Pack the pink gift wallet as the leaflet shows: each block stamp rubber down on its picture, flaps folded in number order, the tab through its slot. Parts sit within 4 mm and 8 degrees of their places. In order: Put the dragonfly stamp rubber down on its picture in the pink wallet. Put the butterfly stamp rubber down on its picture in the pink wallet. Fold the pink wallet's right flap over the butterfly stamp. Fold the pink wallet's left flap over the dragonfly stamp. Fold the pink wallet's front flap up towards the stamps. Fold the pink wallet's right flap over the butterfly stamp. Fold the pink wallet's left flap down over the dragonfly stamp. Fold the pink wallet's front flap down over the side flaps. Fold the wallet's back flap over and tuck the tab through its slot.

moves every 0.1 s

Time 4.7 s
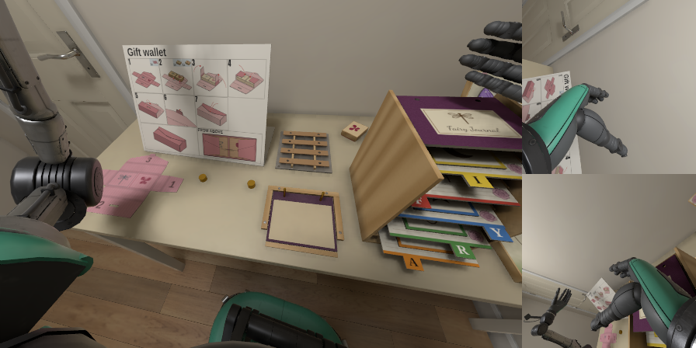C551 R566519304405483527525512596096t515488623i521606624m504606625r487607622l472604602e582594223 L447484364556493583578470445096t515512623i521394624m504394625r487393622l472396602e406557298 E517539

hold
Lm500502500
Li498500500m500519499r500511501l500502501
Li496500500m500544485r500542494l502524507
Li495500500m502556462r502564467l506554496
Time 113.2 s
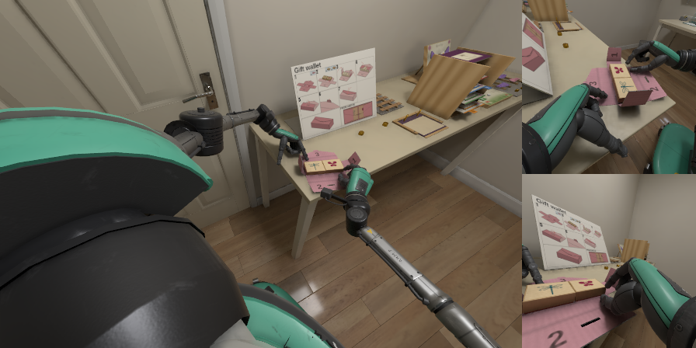C549 R565624353499562578559437551005t515533624i516562625m506544575r491540566l478539560e574584226 L523624378510575435402496481072t515513623i518395624m507457574r490459566l478461559e461558338 E545545

L500505498i497499499
R501502500 L498505495500499502500i496499499
R501501499t499498501 L497505492500498502500
R501501498 L495505488500498502500i496500499
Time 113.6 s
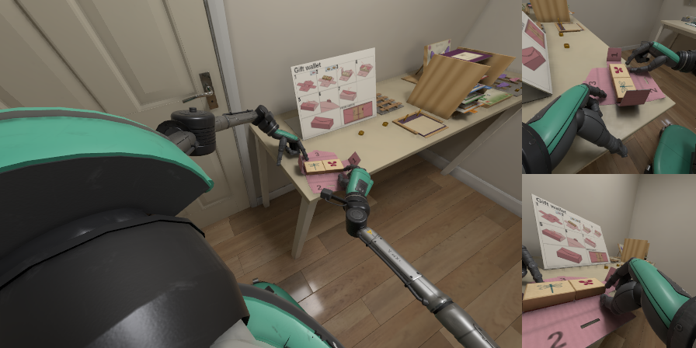C549 R565624353499562578559438551005t516533624i516562625m506544575r491540566l478539560e573585226 L522624377511575435402497479073t515513623i516392623m507457574r490459566l478461559e456558338 E545545

R501501498 L495505487499498502500
R501501498t498497501 L494505487499498502500i498505501
Rt498496501 L495505489i498508503
Rt498495501 Li499510504
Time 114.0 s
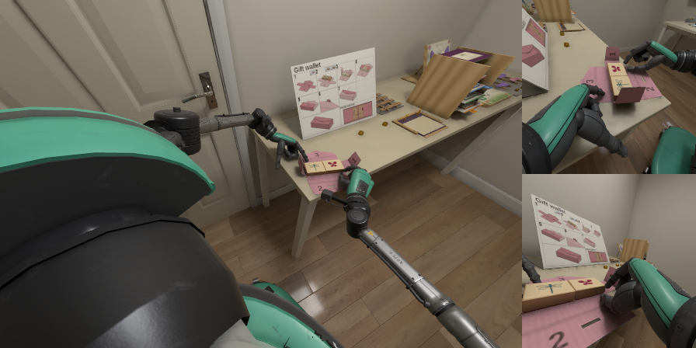C549 R565624352499562578559438551004t516534624i516562625m506544575r491540566l478539560e574585225 L521624373514576436403497476076t515513623i514387620m507457574r490459566l478461559e447557338 E545545

L498504496499500503500i499512504
Rt497494501 L499504497i499514505
Li499516505
Rt497493501 Li499517505
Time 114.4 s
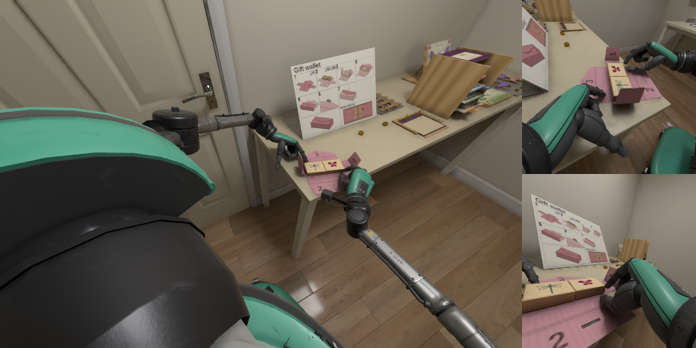C549 R565624352499562578559438551004t516534624i516562625m506544575r491540566l478539560e574585225 L521624373514575436403497475074t515513623i515390622m507457574r490459566l478461559e446557338 E545545

Li499518505
Li499518504
Rt497492501 Li498516504
Rt496492501
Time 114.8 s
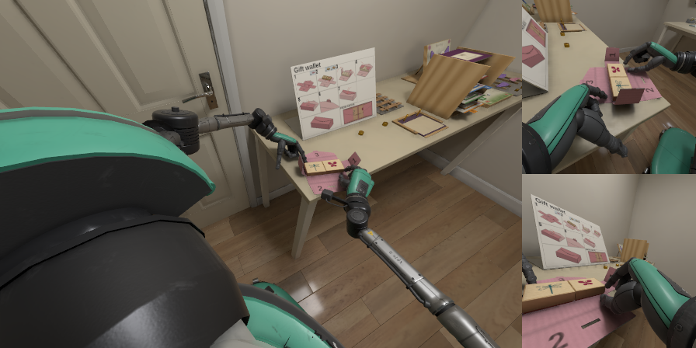C549 R565624352499562578559437551005t516533624i516562625m506544575r491540566l478539560e574585225 L521624373514575436403497475071t515513623i516396624m507457574r490459566l478461559e446557338 E545545

Li497513503
Rt496492501
hold
Rt496492501
Li497512502
Rt496492501 Li496512502
Rt496491501
hold
Li496512502
hold
hold
Rt496492502
hold
Li496512502
hold
Rt496491501
hold
hold
hold
hold
hold
hold
Rt496491501
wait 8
Rt496490501
hold
Li497512502
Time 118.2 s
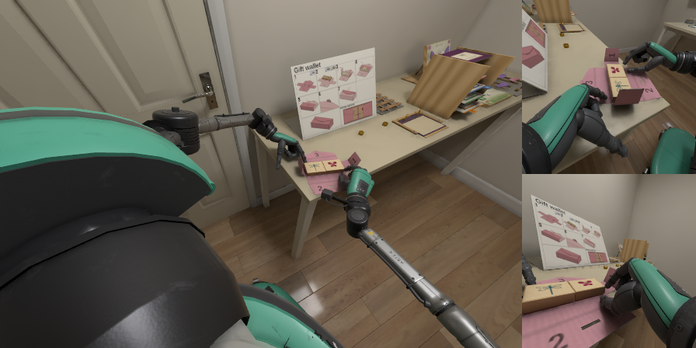C549 R565624352499562578560437550006t515531624i516562625m506544575r491540566l478539560e574585225 L521623373514575436403498476070t515512623i515397624m507457574r490459566l478461559e446557338 E545545

hold
hold
Rt496491502
hold
hold
R500503500
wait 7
Rt497490501
hold
hold
Rt496490500
hold
hold
Rt496491501
hold
Rt496492502
hold
hold
Rt496493501
Rt496493501
hold
hold
hold
hold
Rt497493501
hold
Rt497494501
hold
hold
hold
hold
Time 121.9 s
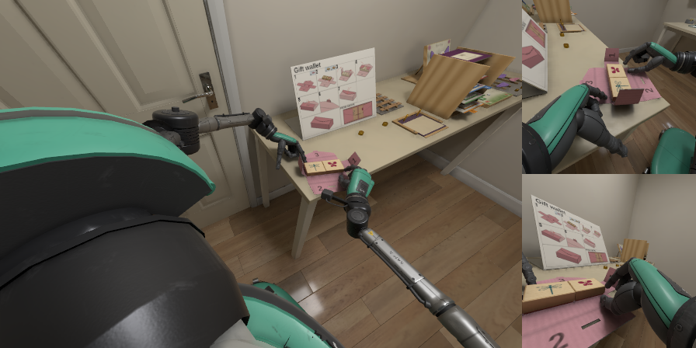C549 R565624352499562578559437551006t515532624i516562625m506544575r491540566l478539560e574585225 L521623373514575436403498476070t515512623i515397624m507457574r490459566l478461559e446557338 E545545

hold
hold
Rt497494502
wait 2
Rt497494501
L497507499500501503500
L498507499505500502500
L499507500510500501500
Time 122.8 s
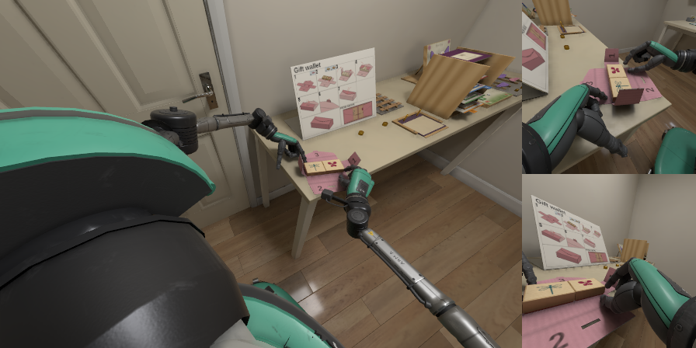C549 R565624352499562578559438551005t515532625i516562625m506544575r491540566l478539560e574585225 L521623373515577438403499476070t515512623i515399625m507457574r490459566l478461559e445556338 E545545

R501504502 L498507501516499501500e478488499
Rt497493500 L499507501519499500500
R501504502 L498508500521498500500
L498509499521498499500
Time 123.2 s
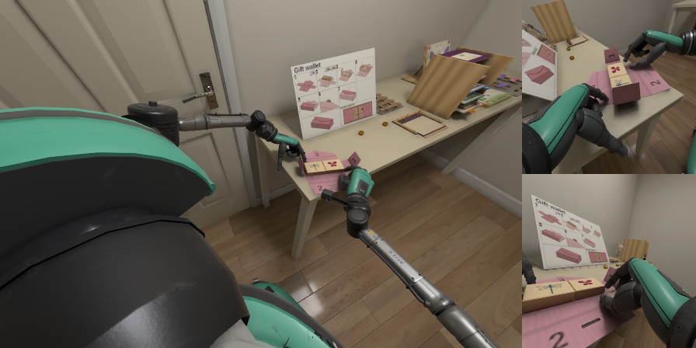C549 R565624353499562578559437551005t515532624i516562625m506544575r491540566l478539560e574585226 L522624374519591462404510475067t515512623i516404626m507457574r490459566l478461559e436552337 E545545

R500504502 L497510499521498499500
Rt496492501 L497510499520498499500
L497509498514498500500
R501503501 L496508496508498501500
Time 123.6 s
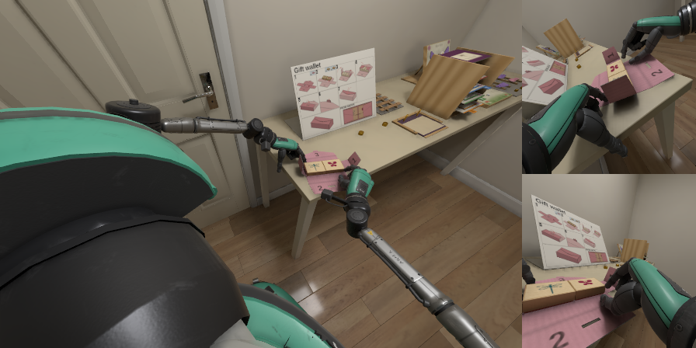C549 R565624353499562578559437550005t515532624i516562625m506544575r491540566l478539560e574585226 L522626373523596485405519477067t515512623i515403626m507457574r490459566l478461559e428549334 E545545

Rt496492502 L495507494503497502500i496506501
R502503500 L494506492500496502500
L493506490499496502500i499508501
R502504499 L493505489
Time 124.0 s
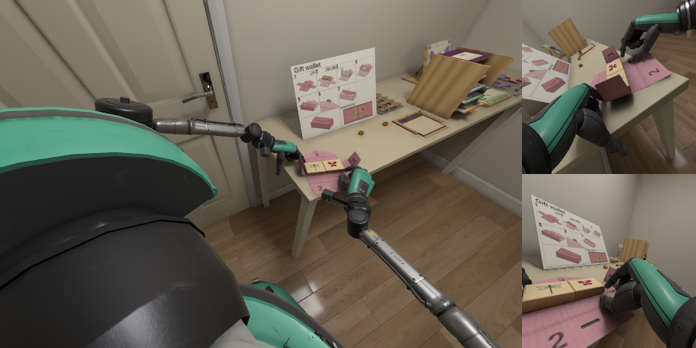C549 R565624352498562578559438551006t516532624i516562625m506544575r491540566l478539560e574585225 L521626370523597488406519473069t515512623i511399624m507457574r490459566l478461559e424547333 E545545

Li502510502
Rt495492501 L497505495
L498505497499500501500i503509502
Rt494491501 Li504509503
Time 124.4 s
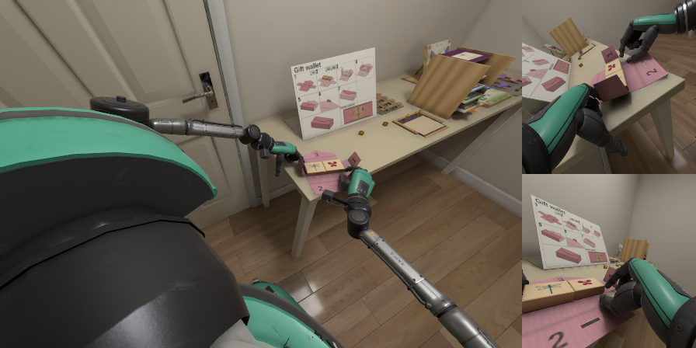C549 R565624352498562578560438551005t516532624i516562625m506544575r491540566l478539560e574585225 L520626369523597489406519472069t515512623i511400624m507457574r490459566l478461559e423546332 E545545

L498505497499500502500i505509503
hold
Li504509502
Rt494491501 L499505497
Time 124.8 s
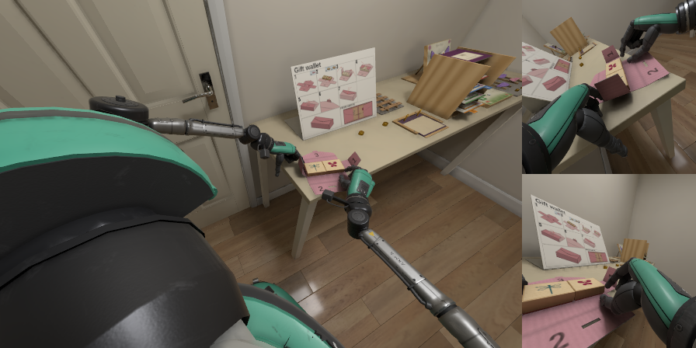C549 R565624352498562578560438551005t516532624i516562625m506544575r491540566l478539560e574585225 L520626369523597489406519471069t515512623i515400625m507457574r490459566l478461559e423546332 E545545

Li504509502
Rt494491501
Rt493491501
hold
hold
hold
hold
Rt494490501 Li501508502
hold
hold
Rt493490502
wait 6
Rt494489501 Li501508502
hold
hold
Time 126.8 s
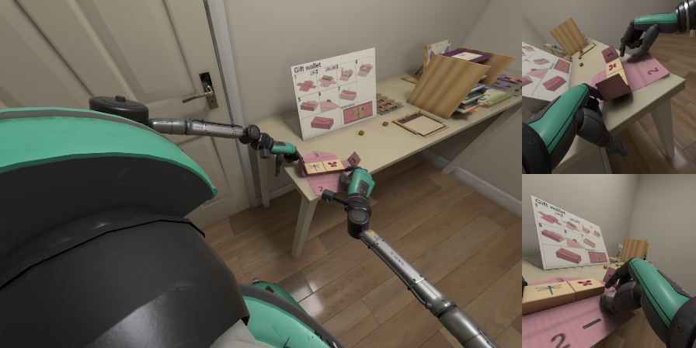C549 R565624352498562579560437550005t515532625i516562625m506544575r491540566l478539560e574585225 L520626369523597489406519472069t515512623i515401626m507457574r490459566l478461559e423546332 E545545

hold
Li501507501
hold
Li501506501
Rt494488500
Li502507502
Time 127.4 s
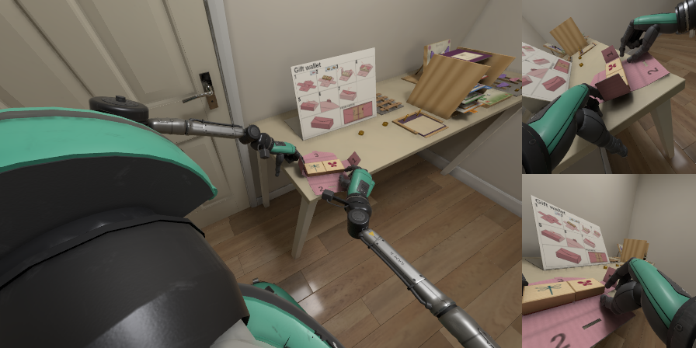C549 R565624352498562579560437550006t515532624i516562625m506544575r491540566l478539560e574585225 L520626369523597489406519472069t515512623i515400625m507457574r490459566l478461559e423546332 E545545

hold
Li502508502
Li501509502
Rt494489502
Rt494490502
Li501508502
L499504498
R501503500 L497501502499502505500
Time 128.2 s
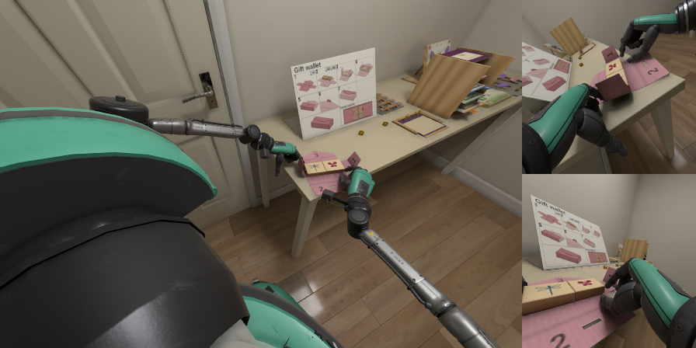C549 R565624352498562579560437550006t515532624i516562625m506544575r491540566l478539560e574585225 L520626369523597489406519472069t515512623i515401626m507457574r490459566l478461559e423546332 E545545

R500503500 L495497505500503509500
R500502501t494490502 L494495505500504512500
L494495504501504514500i500506501
Rt494491502 L495495503501505517500i499503500
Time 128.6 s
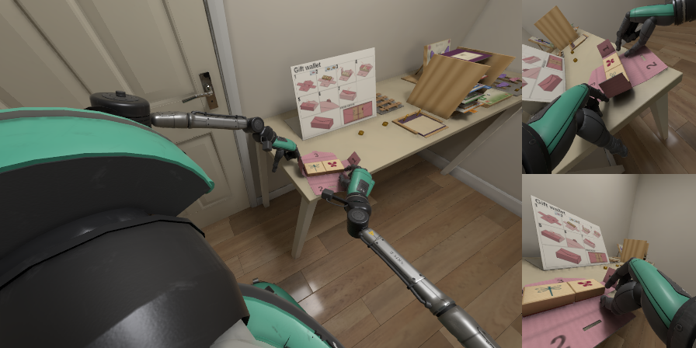C549 R565624352499562578560437550007t514531624i516562625m506544575r491540566l478539560e574585225 L517624371510599488403507476067t515512623i517405627m507457574r490459566l478461559e424544333 E545545

Rt495492501 L496495502501505518500i499501500
L498496502501504516500
L499497501501503511500i499500500
Rt496492501 L499499499500502506500
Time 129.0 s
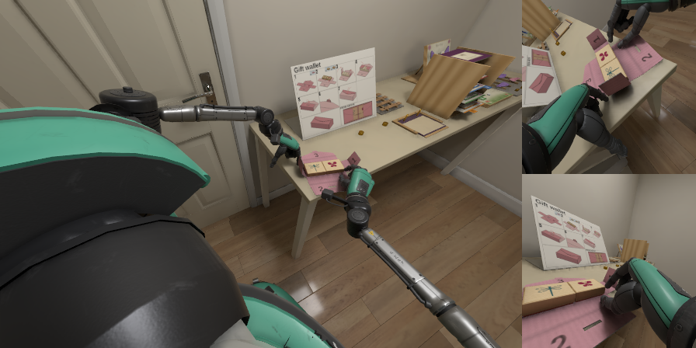C549 R565624352498562578560438551006t514531625i516562625m506544575r491540566l478539560e574585225 L515622372488599490403486482067t515512623i516403626m507457574r490459566l478461559e429544336 E545545

L499501496500500502500i499501500
L499502493500498501500i499501500
Rt497492501 L498502490500497501500i500501500
L497502488499496501500
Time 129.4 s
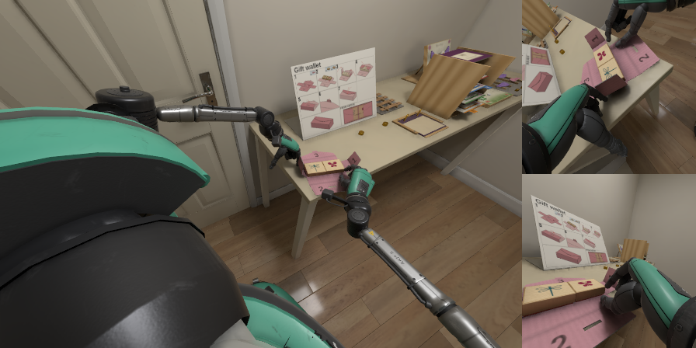C549 R565624352499562578560438551006t514531625i516562625m506544575r491540566l478539560e574585225 L515622369487599491403485479068t515512623i514402625m507457574r490459566l478461559e428543335 E545545

L497502487499496500500i501501500
Rt498492501 L497502487499496500500
L498501489500496500500i502502501
L499501493
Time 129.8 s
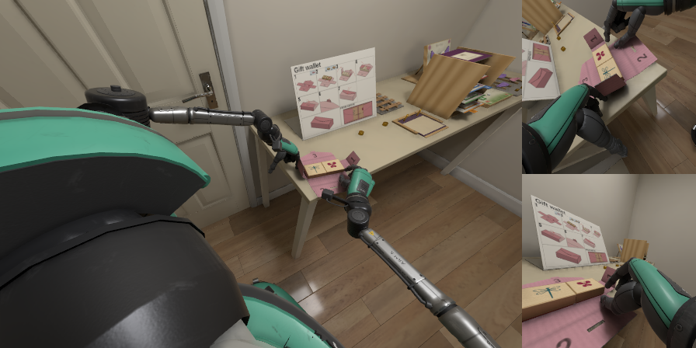C549 R565624352499562578560438551006t514532624i516562625m506544575r491540566l478539560e574585225 L513622365488599490405485473068t515512623i514402625m507457574r490459566l478461559e424542334 E545545

hold
Rt499492501 Li502502501
hold
hold
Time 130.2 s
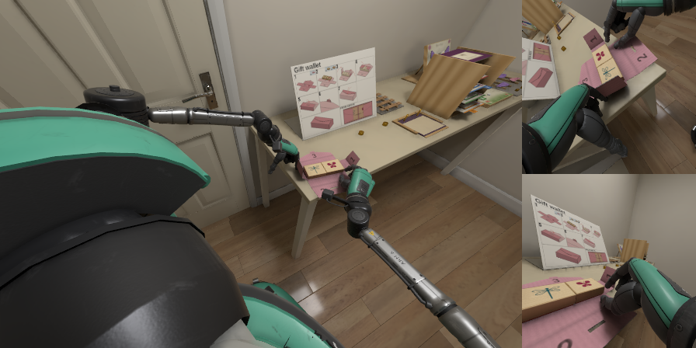C549 R565624352499562578559438551006t514531624i516562625m506544575r491540566l478539560e574585225 L514622364488599490405485473068t515512623i515402626m507457574r490459566l478461559e424542334 E545545

Li502501500
Li502500500
Rt499493501 Li502499499
hold
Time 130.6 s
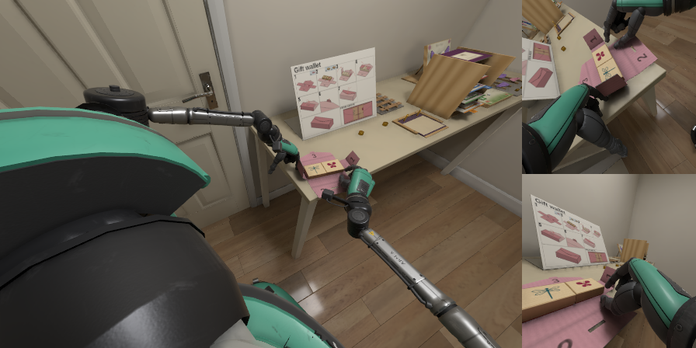C549 R565624352499562578559438551006t514531624i516562625m506544575r491540566l478539560e574585225 L514622364488599490405485473068t515512623i516402625m507457574r490459566l478461559e424542334 E545545

Li501499500
hold
Rt500493502 Li501500500
Li501501500
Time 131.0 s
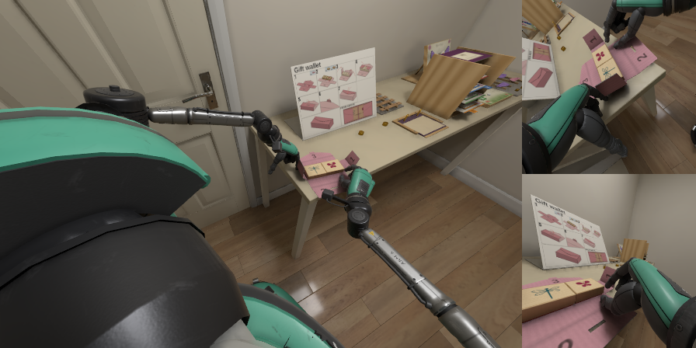C549 R565624352499562578559438551006t515532624i516562625m506544575r491540566l478539560e574585225 L514622364488599490405485473068t515512623i516401625m507457574r490459566l478461559e424542334 E545545

hold
Li500501500
Li500502501
hold
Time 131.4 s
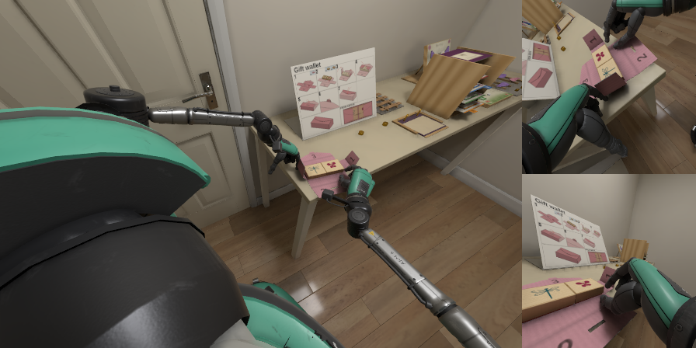C549 R565624352499562578559438551006t515532624i516562625m506544575r491540566l478539560e574585225 L514622364488599490405485473068t515512623i516402626m507457574r490459566l478461559e424542334 E545545

Li501503501
R499502501 L501500498i501503500
L501499496499499500500
L500499492499497500500i500501500
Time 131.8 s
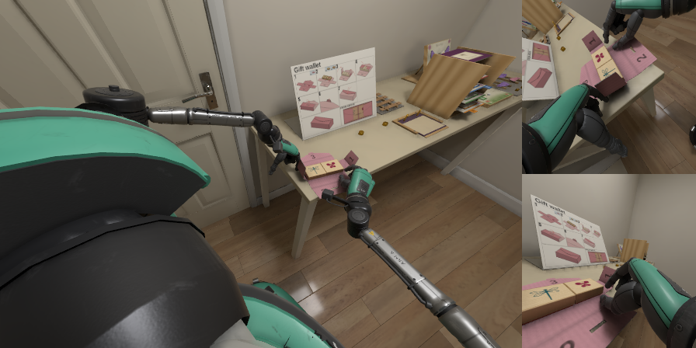C549 R565624352499562578560438551006t515532624i516562625m506544575r491540566l478539560e574585225 L514622363488599489405485472066t515512623i516405626m507457574r490459566l478461559e424542333 E545545

L499499489500496500500
L498499486500496500500
L498499486500496500500i501501500
L498500487500496500500
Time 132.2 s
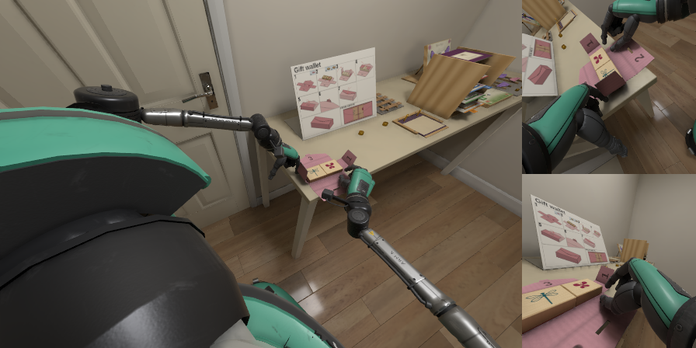C549 R565624352499562578559438551006t515531624i516562625m506544575r491540566l478539560e574585225 L513621357489599488407485466066t515512623i516405626m507457574r490459566l478461559e421541332 E545545

L498500488500496500500
L499500490i500501501
L500500493500498501500
L500501496
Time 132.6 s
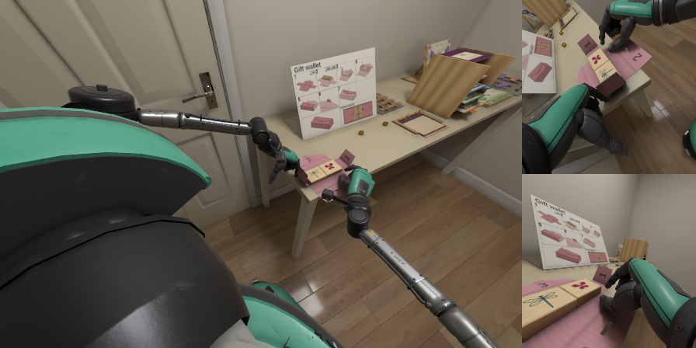C549 R565624352499562578559438551006t515531625i516562625m506544575r491540566l478539560e574585225 L512621354489599488409485462066t515512623i516405627m507457574r490459566l478461559e420540331 E545545

hold
Rt498494501
Li500499500
Li500498499
Li500497499
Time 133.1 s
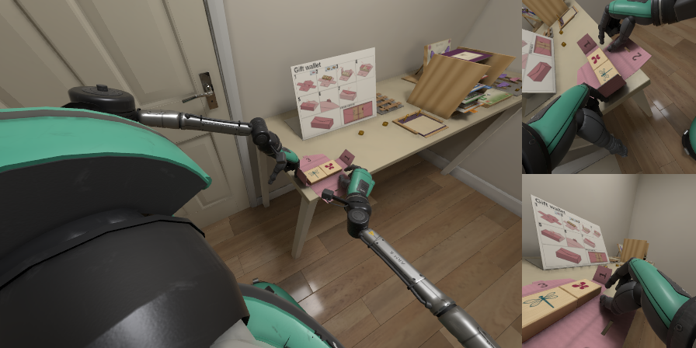C549 R565624352499562578559438551006t515531624i516562625m506544575r491540566l478539560e574585225 L512622354488599488409485462066t515512623i515405627m507457574r490459566l478461559e420540331 E545545

hold
Li501497499
hold
hold
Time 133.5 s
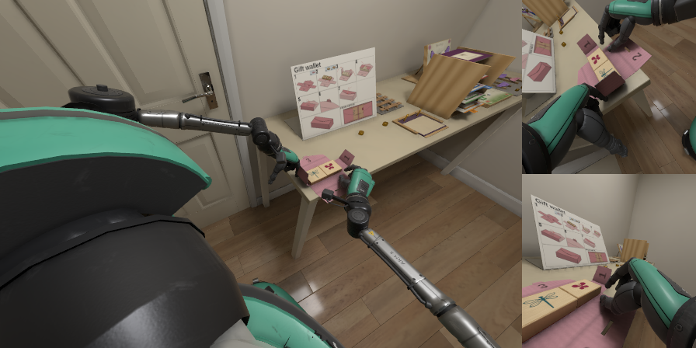C549 R565624352499562578559438551006t515531624i516562625m506544575r491540566l478539560e574585225 L512622354488599488409485462068t515512623i516402625m507457574r490459566l478461559e420540331 E545545

Li501500500
Li500501501
Li500502501
Li500502501
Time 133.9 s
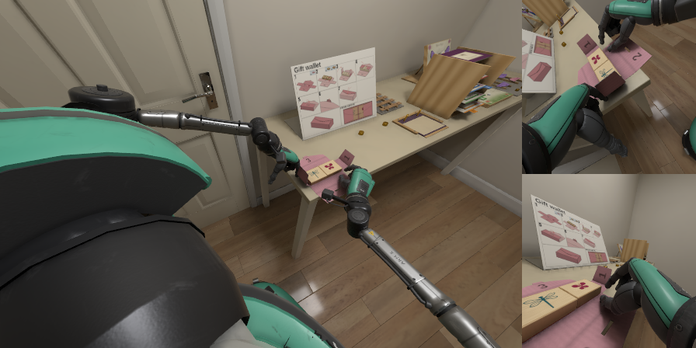C549 R565624352499562578560438551006t515531624i516562625m506544575r491540566l478539560e574585225 L512622354489599488409485462068t515512623i516403626m507457574r490459566l478461559e420540331 E545545

Li500502500
hold
hold
hold
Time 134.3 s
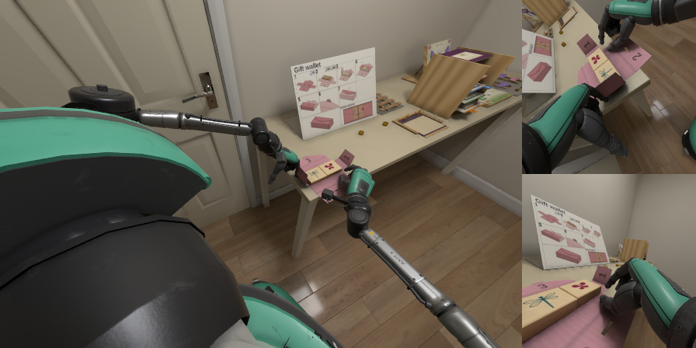C549 R565624352499562578560438551006t515531624i516562625m506544575r491540566l478539560e574585225 L512622354488599488409485462067t515512623i515405626m507457574r490459566l478461559e420540331 E545545

hold
Rt498495501
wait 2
Rt498494500
hold
Li501501501
R500501500
Rt498495501
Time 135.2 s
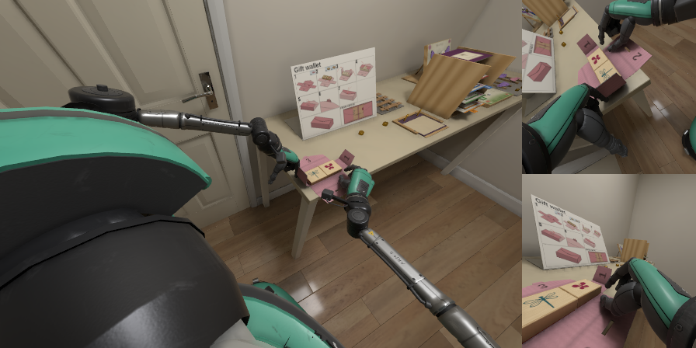C549 R565624352499562578559438551006t515531623i516562625m506544575r491540566l478539560e574585225 L512622354488599488409485462067t515512623i516405627m507457574r490459566l478461559e420540331 E545545

hold
Li500500499
Rt498496502 Li500499499
Li500498499
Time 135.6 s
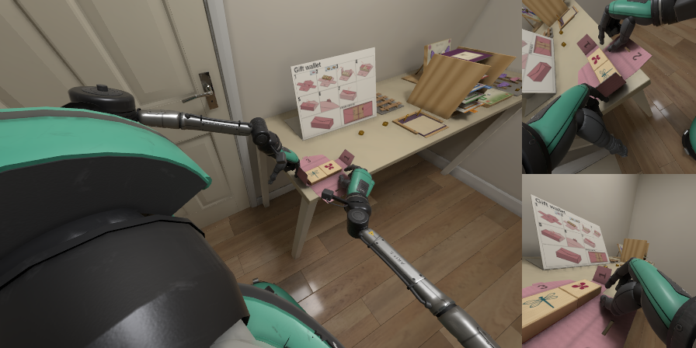C549 R565624352499562578559438551006t515531624i516562625m506544575r491540566l478539560e574585225 L512622354488599488409485462066t515512623i516405626m507457574r490459566l478461559e420540331 E545545

Li500492498
Li499490498
Li499490497
Li500495499
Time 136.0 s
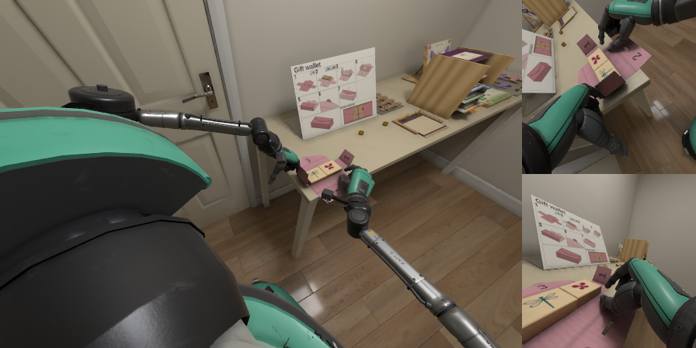C549 R565624352499562578560438551006t515532625i516562625m506544575r491540566l478539560e574585225 L512622354488599488409485462072t515512623i515394624m507457574r490459566l478461559e420540331 E545545

hold
Li500499500
hold
hold
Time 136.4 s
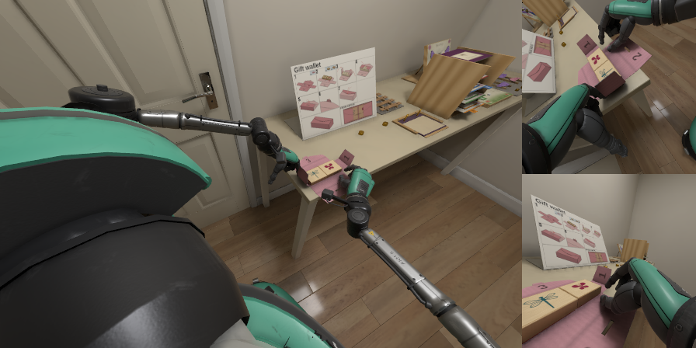C549 R565624352499562578560438551006t515532625i516562625m506544575r491540566l478539560e574585225 L512622354488599488409485462072t515512623i515394624m507457574r490459566l478461559e420540331 E545545

hold
L496499503500499497500
R500503501 L491499504501498494500
Rt499495500 L488500500502496491500
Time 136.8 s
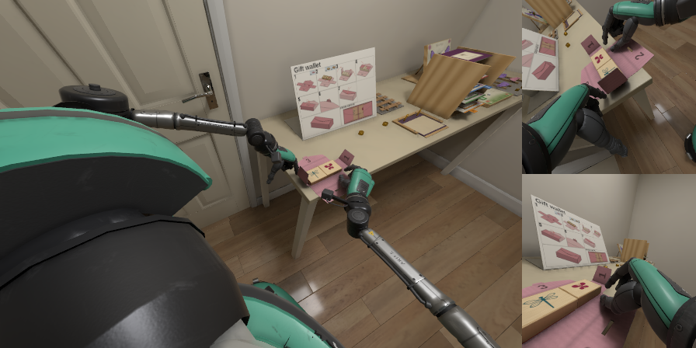C549 R565624352499562578560438551005t515532625i516562625m506544575r491540566l478539560e574585225 L510621355494599489409490461072t515512623i515394624m507457574r490459566l478461559e417539330 E545545

R500503500 L488501494503495489500
L489503488503494488500
Rt498494501 L492504483503494487500
R500502500t498493501 L499504479502495488500
